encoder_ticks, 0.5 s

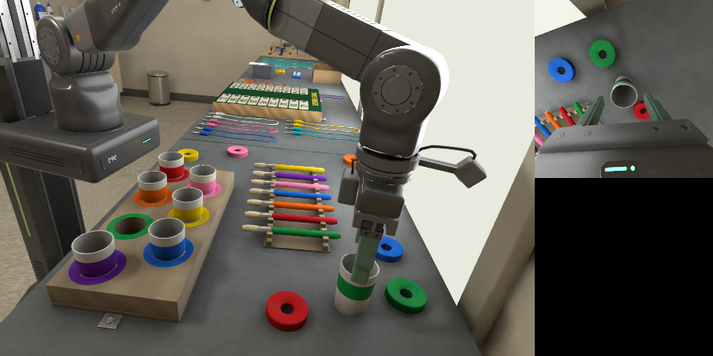R joints 16 69 39 0 72 -16, 729 -254 95, 0 0 -100, 0 -100 0, 72. Torso joints 458. Camera 693 -635 382, -23 86 -46, 95 30 7
2225,2832,2495,2046,2863,1870,72,458

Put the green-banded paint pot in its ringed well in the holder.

2225,2856,2500,2046,2833,1870,72,458
